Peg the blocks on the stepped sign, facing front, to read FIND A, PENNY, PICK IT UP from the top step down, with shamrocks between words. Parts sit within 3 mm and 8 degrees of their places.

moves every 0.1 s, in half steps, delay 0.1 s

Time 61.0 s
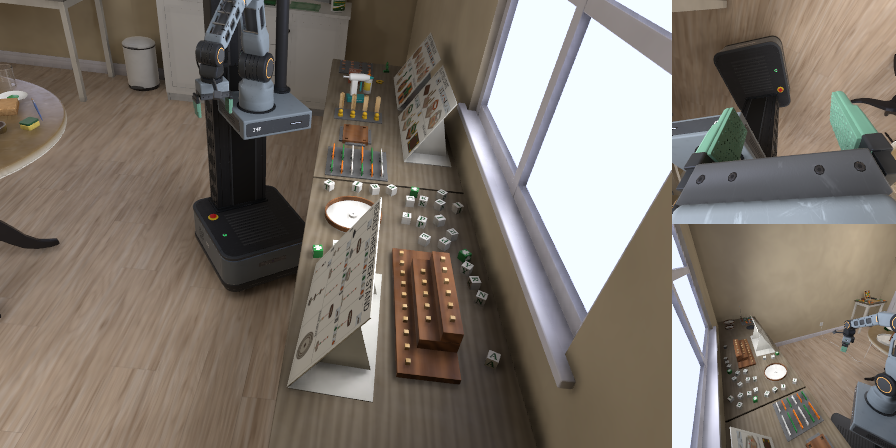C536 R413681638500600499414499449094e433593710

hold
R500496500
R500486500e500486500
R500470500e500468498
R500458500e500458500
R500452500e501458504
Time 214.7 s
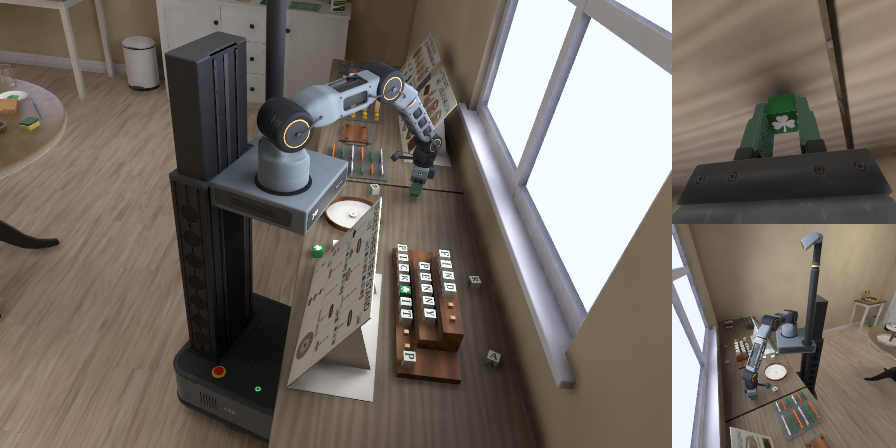C536 R593728616500600500530500596027e542620583

R498456389498544500500
R498458385498558500500
R498458383498570500500
R496458384499576502500
R498460385500578502500
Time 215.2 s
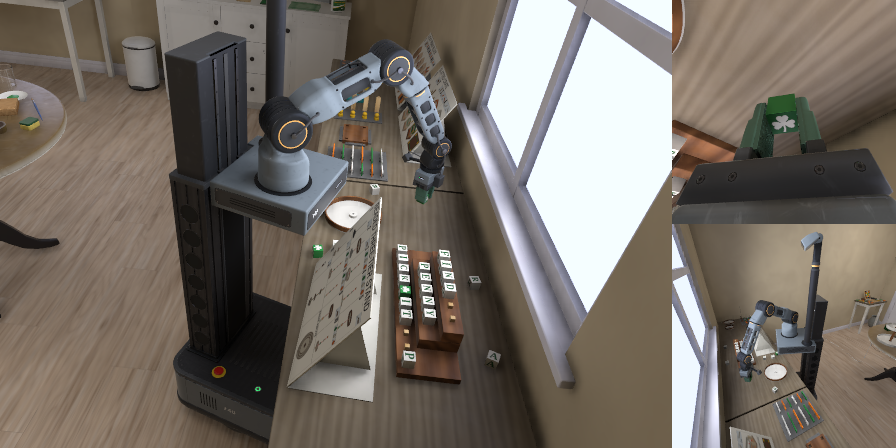C536 R592716585501600500569499572027e543601566

R498462385500580500500
R498464383498580500500
R498468383498578500500
R499470381498578500500
R499474379498580500500
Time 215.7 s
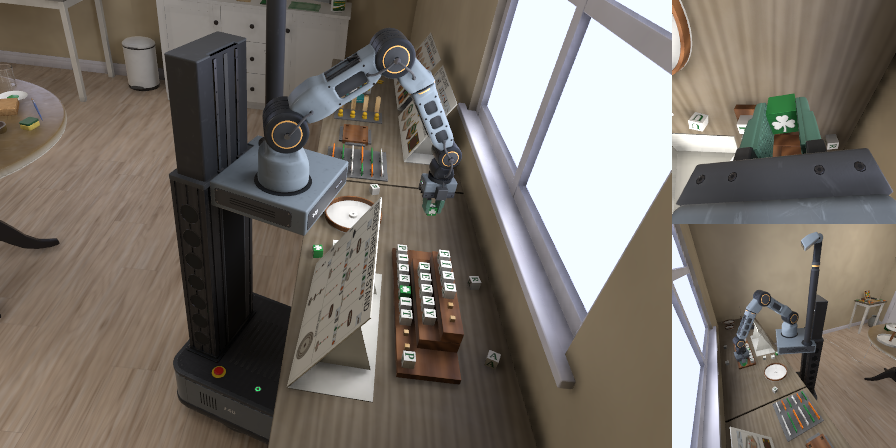C536 R591707557500600501599499513027e540590548

R497478379499580502500
R499480379499578502500
R500484376498578500500
R499488377498578500500
R499490377498580500500
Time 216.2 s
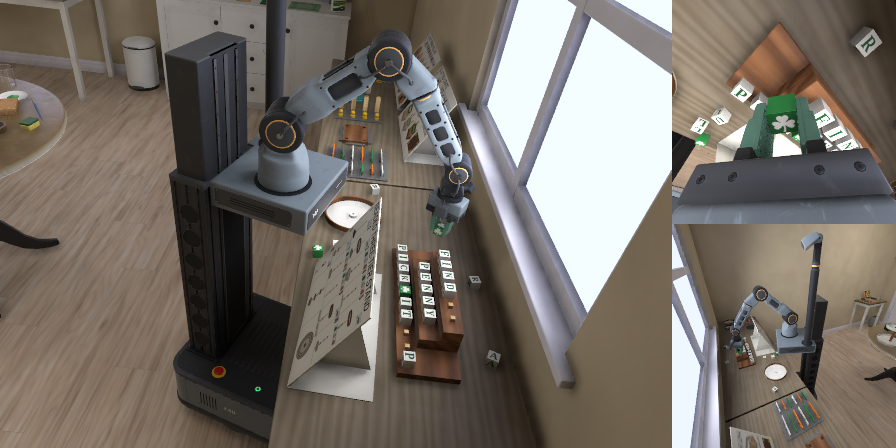C536 R590700520500600500576500435027e536586530

R499492377498578500500
R499494377500576500500
R499496377500568500500
R497500379498556500500
R497510387498540500500
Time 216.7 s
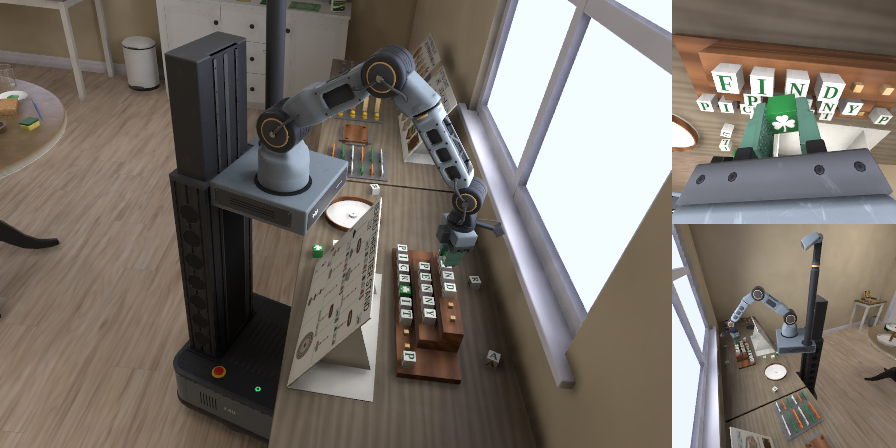C536 R589698486500600501514501401027e534590513

R498520400498524500500
R500526432498512500500
R500526465
R501516487500500498500
hold
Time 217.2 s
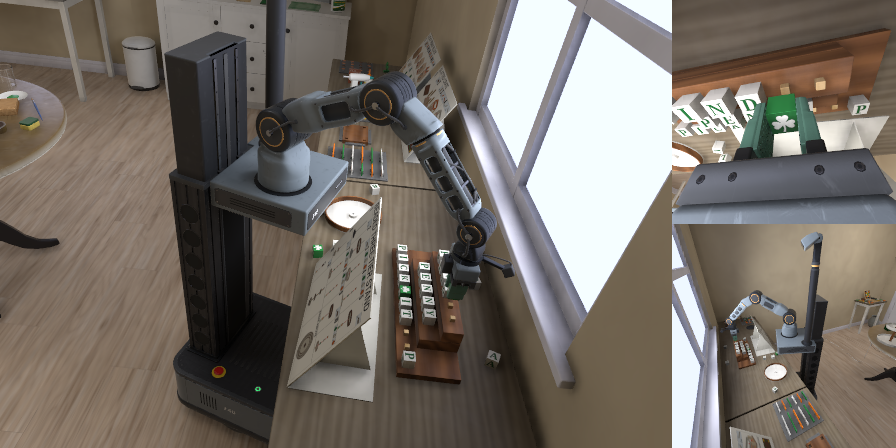C536 R588703464499600500492500400027e535600501

hold
hold
R500510502
R499520502
R499524502
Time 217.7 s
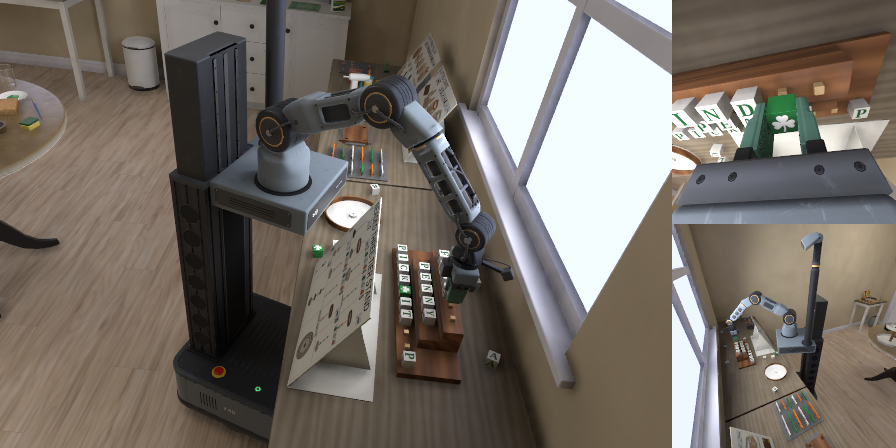C536 R588704463500600500492500400027e535601501

R500520502
R502518500
R500518500
R500516500
R500514500
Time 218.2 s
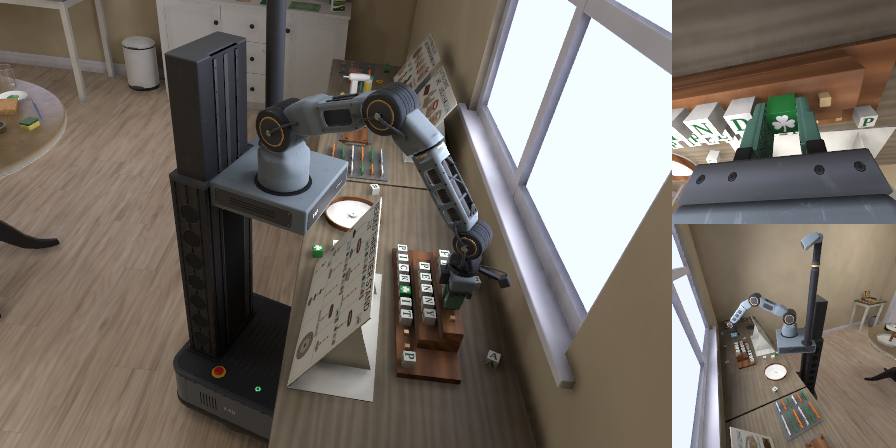C536 R588710464500600500492500400027e537604500

R500510500
hold
hold
R500502500500500502510
R500502500500500500506
R500502500500500500500
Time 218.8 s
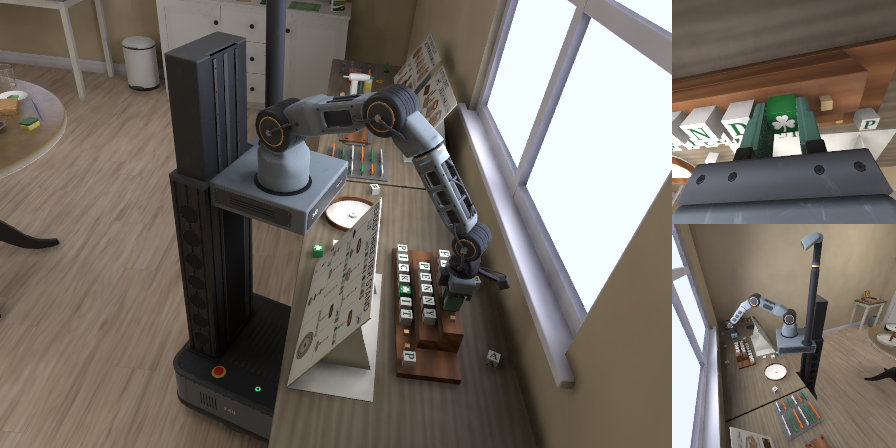C536 R588711464500600500492500400027e537606500

hold
hold
hold
hold
hold
R500476500
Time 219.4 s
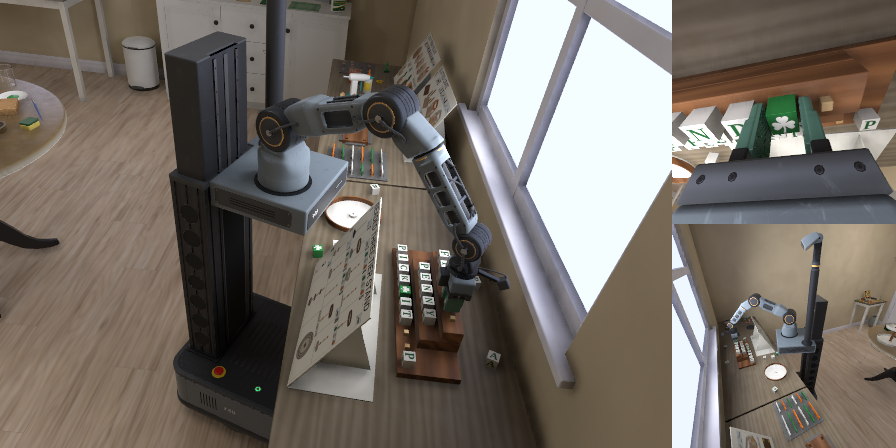C536 R588712464500600500492500400033e538606500

R501456504500500500511
R509460527500502500500
R516478558500508500500
R528486590500522500500
R534490613500538500500
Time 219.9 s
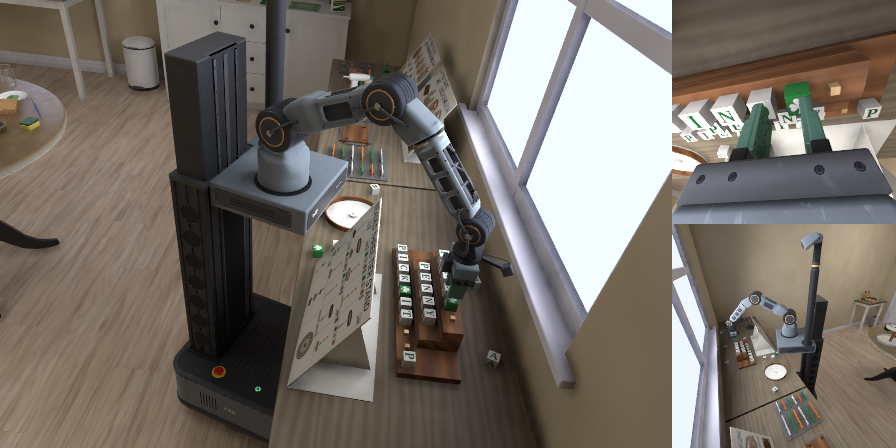C536 R590704470500600500490500401034e537599504

R538494622500554502500
R536496623500566502500
R529498625500570500500
R518502625500572500500
R490510620500572500500
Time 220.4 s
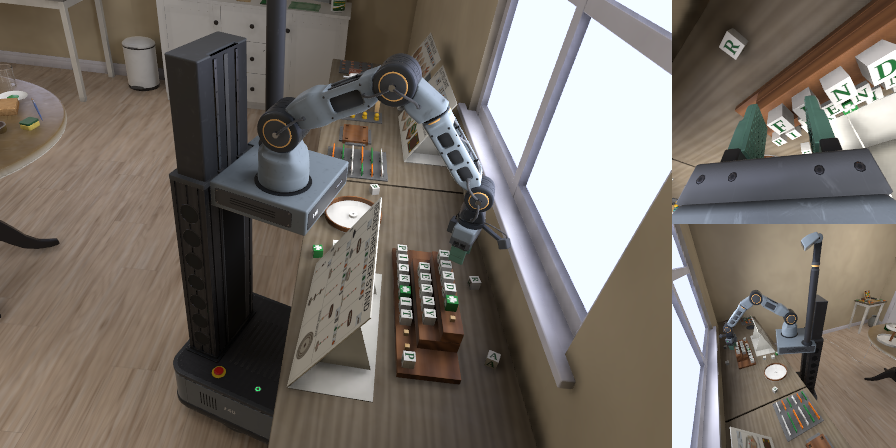C536 R599703499500600500447500415044e542595522

R458520607500570500500
R425526578500570500500
R397534550500572500500
R383536525502572500500
R379536509502570500500
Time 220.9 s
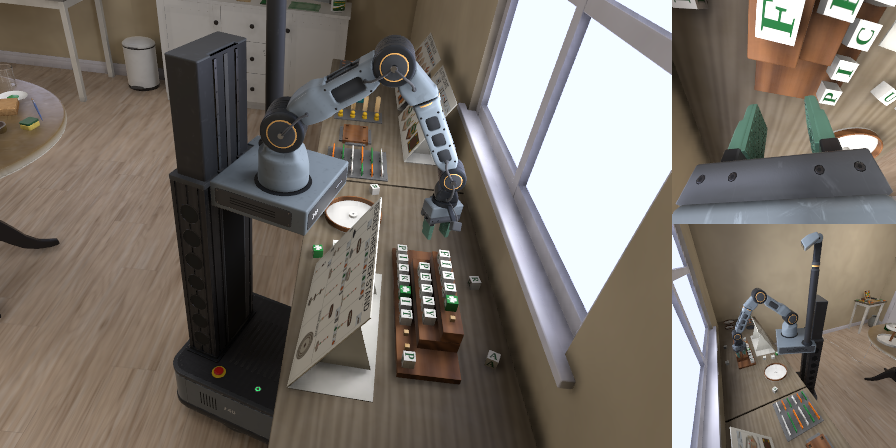C536 R585709528500600499403500475044e539589534

R377538501500570500500
R377538501500566500500
R383538502500550500500
R393538502499532502500
R422532501500518502500
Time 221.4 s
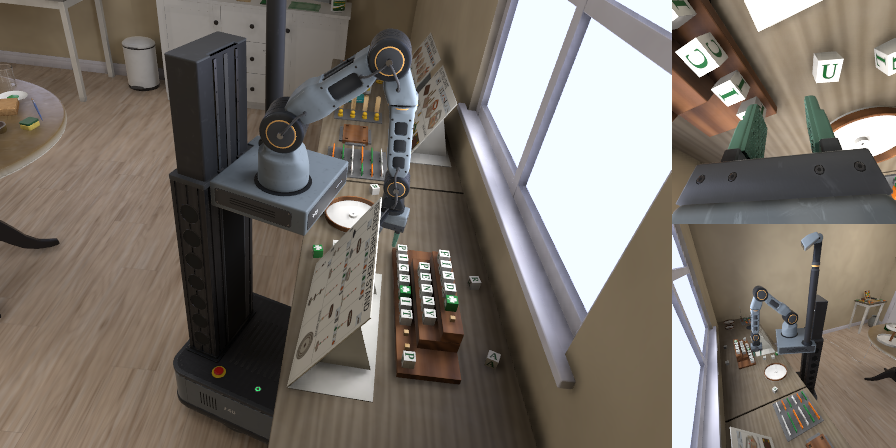C536 R552719530501600500406501535044e537587533

R454524499
R479512499
hold
R498500500
hold
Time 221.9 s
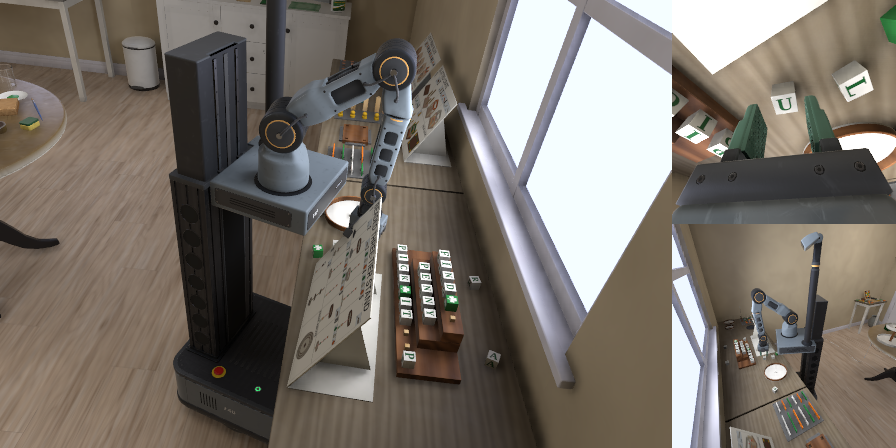C536 R540725530500600500409500542044e540591530

R500504500
R500528500
R500548502500498500475
R500542502
R500524500
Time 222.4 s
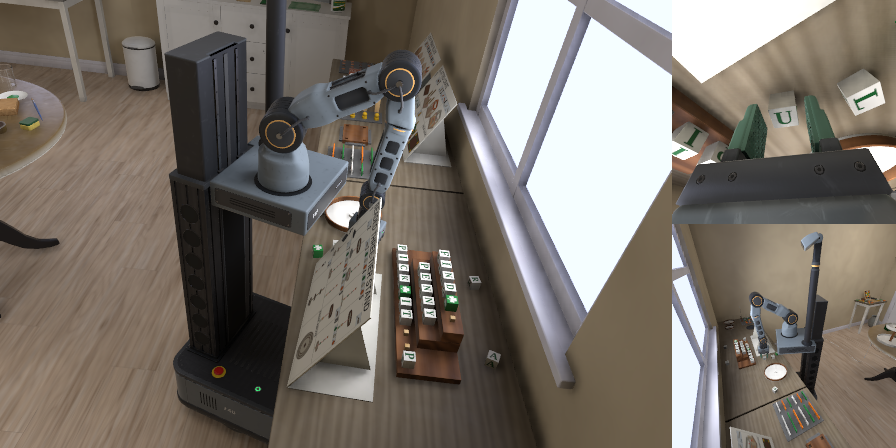C536 R540732530500600500409500541044e544597530

hold
hold
hold
R500500500
hold
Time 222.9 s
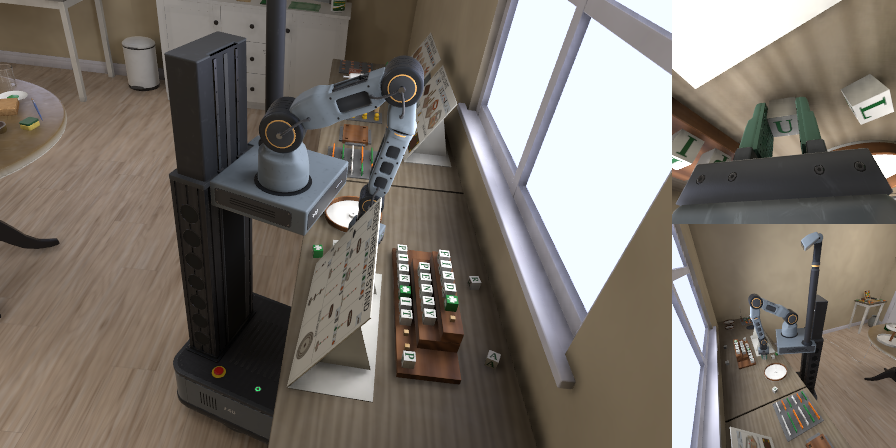C536 R540733530500600500409500541027e546600530

hold
R502484500
R504460499500498500500
R508430500500486500500
R516402500500472500500
R518386500500452500500
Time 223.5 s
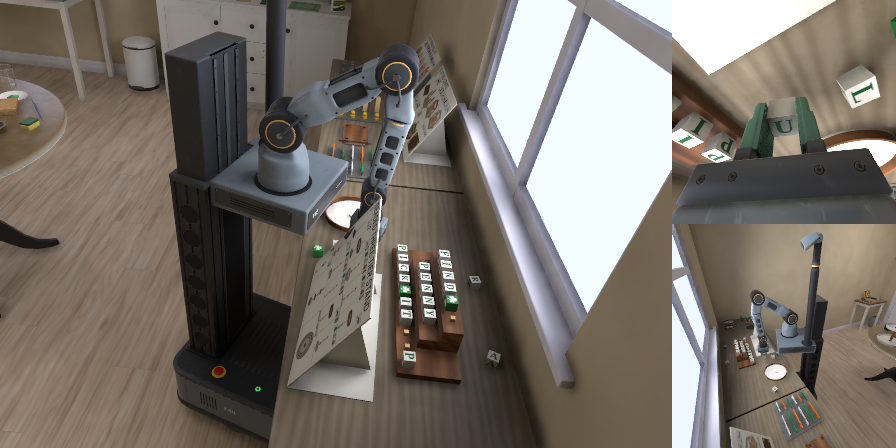C536 R541725530501600500407500537027e540591531

R518378500500432502500
R522376499500422502500
R525376492500418500500
R532382480500418500500
R538388464500418502500
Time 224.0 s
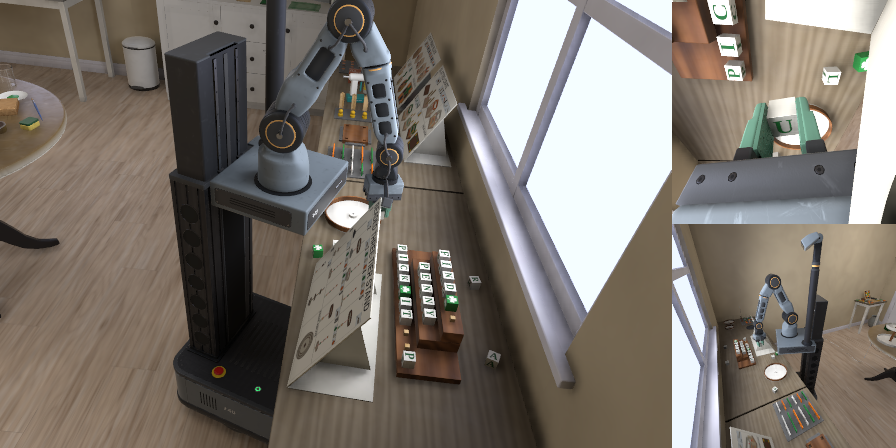C536 R547692530501600500403501475027e509566536

R548404445500418502500
R555422429500418502500
R559448413500420500500
R560470401500422500500
R556492393500430500500
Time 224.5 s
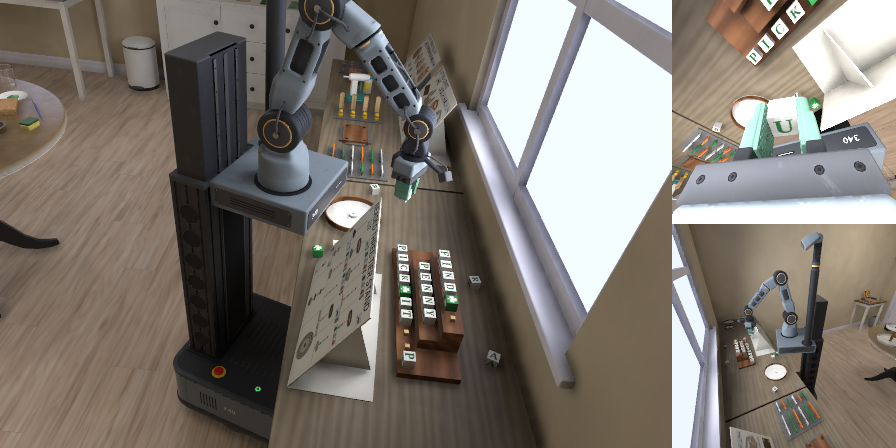C536 R558668516500600500442500419027e499563534

R552512386500440500500
R542532385500460498500
R530548386498480499500
R516564391
R509576395
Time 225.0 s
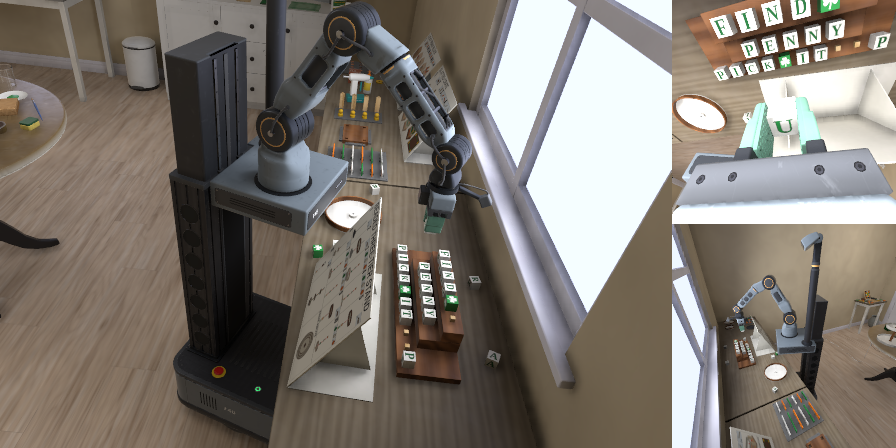C536 R571672483500600500492500400027e514572519

R502582401
R496588406500500500500
R489594412
R486598417
R478602427
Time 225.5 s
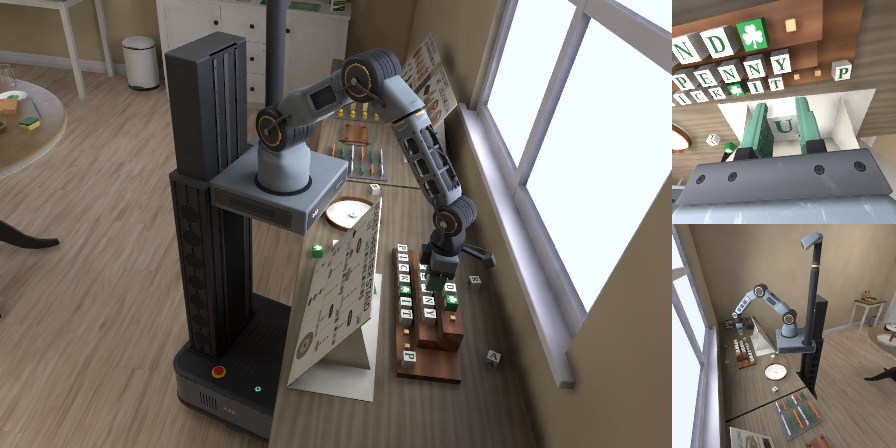C536 R571694456499600501493501400027e525590499

R471602439
R468586463
R468566485
R475542498
R486524503
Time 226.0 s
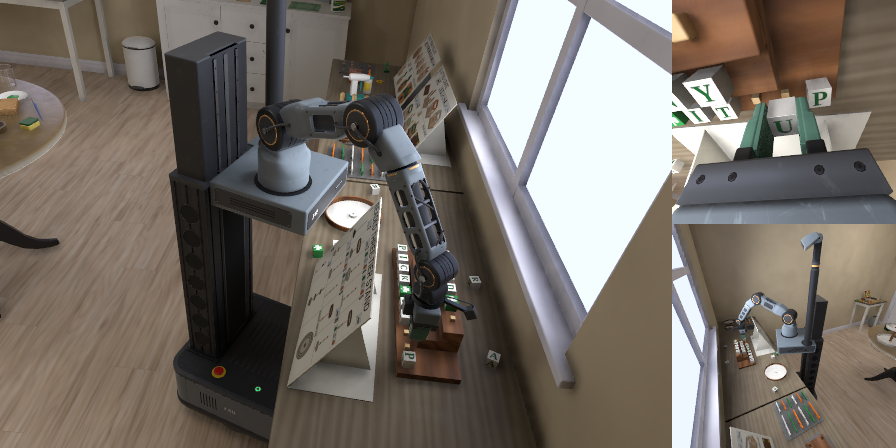C536 R564718443500600500493500400027e527607487

R495510503
hold
R498500500
hold
R500502500
R500516500
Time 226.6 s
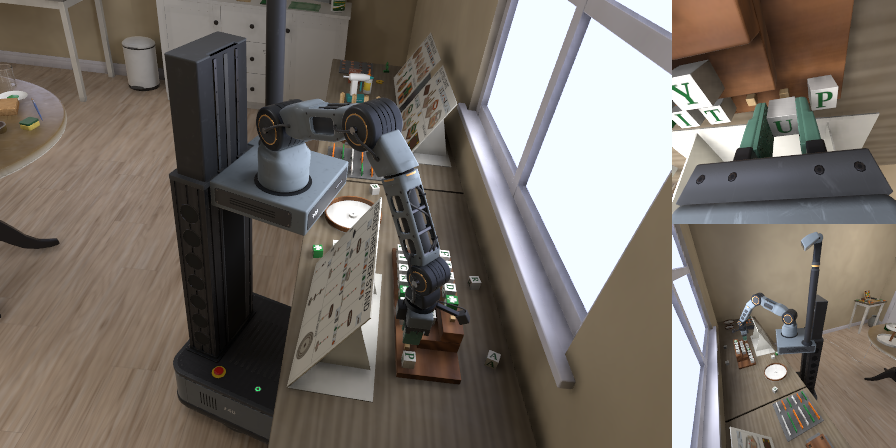C536 R562721444500600500493500400027e527608486

R502528500
R501528498
R500524500
R500520500
R500518500
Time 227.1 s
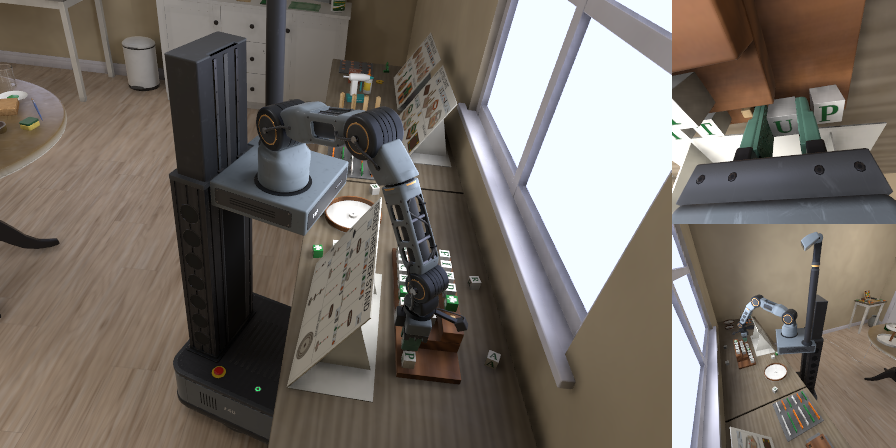C536 R562727443500600500493500400027e528613485

R500510500
R500504500
hold
hold
R500502500500500500510
R500502500500500500506
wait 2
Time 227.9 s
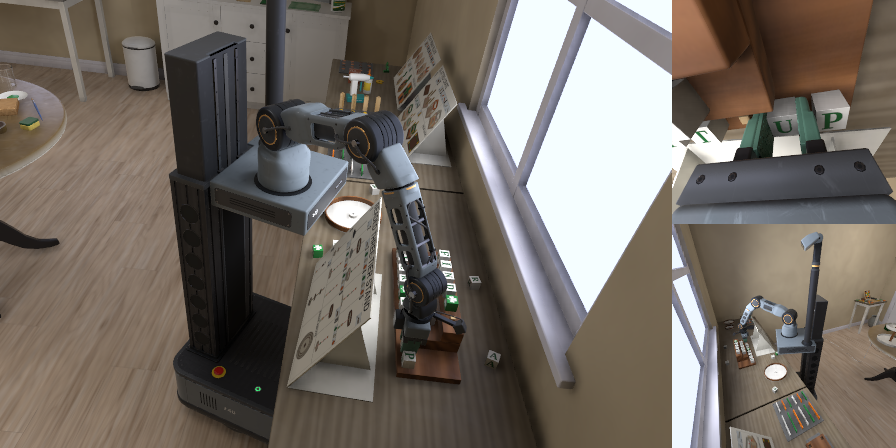C536 R562729444500600500493500400027e528614484

hold
hold
hold
R500476500
R502456500500500500511
R511454495
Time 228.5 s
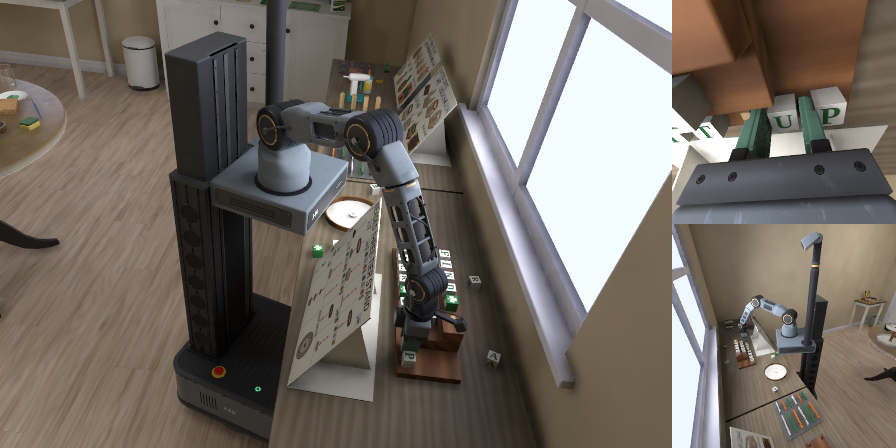C536 R562725443500600500493500400033e528613485

R523460492500498500500
R533440500500492498500
R538412513500484498500
R541396523501480498500
R544390528501476498500
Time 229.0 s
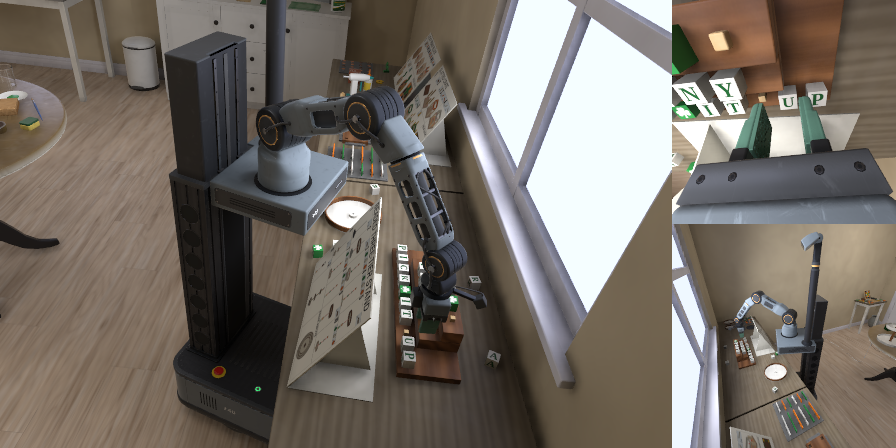C536 R570707445501600499501499400034e527603489

R543388531501474498500
R541386533501474498500
R541388533501474498500
R542390535501474498500
R539396534501478498500
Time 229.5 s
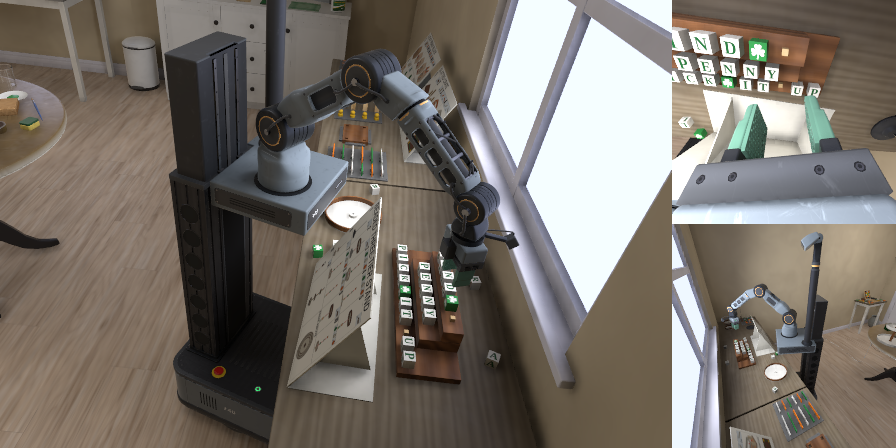C536 R582676454503600501525500403044e524588501

R536404530500482500500
R529432524500490500500
R520460516
R510482508
hold
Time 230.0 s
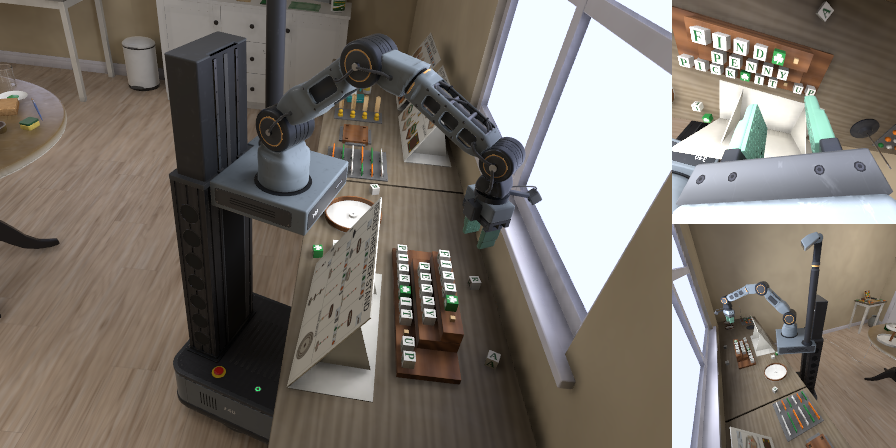C536 R589656460504600501536500407044e523582508

hold
hold
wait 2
B495500494
R500500500500498500500 B488500483
B479501470
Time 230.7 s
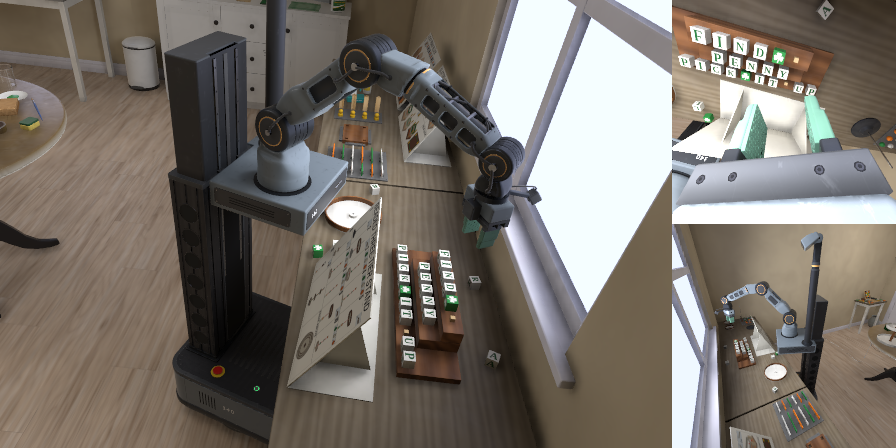C536 R588657459504600501535500406044e522582508

R497498497 B471501459
B463502450
B457502442
R496498501500502500500 B452503435
B448503430
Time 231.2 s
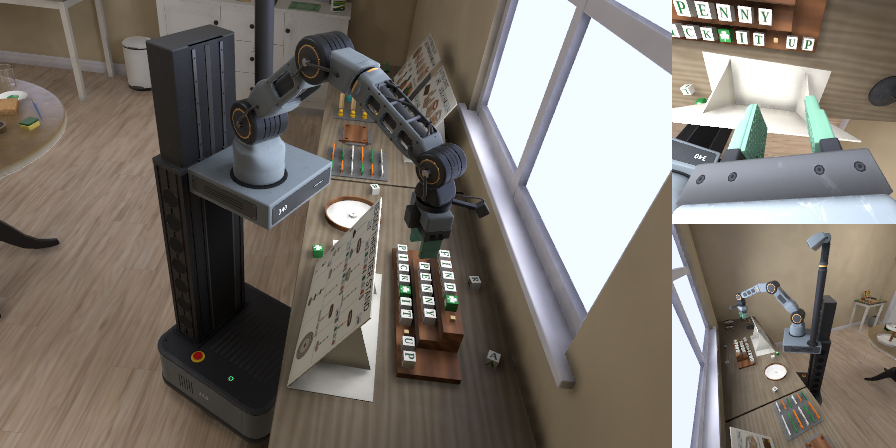C536 R557656448504600501520500402044e500583507

B446504426
R498498500 B445504425
B445504426
B447504429
B450503432
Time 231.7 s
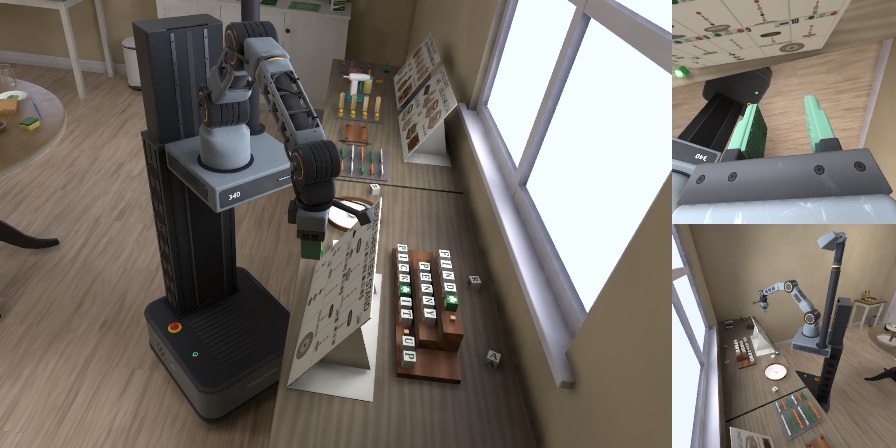C536 R494656442504600499488500401044e461583514

B454503439
B460502447
R502502500 B467502456
R504502499 B475501467
B484501479
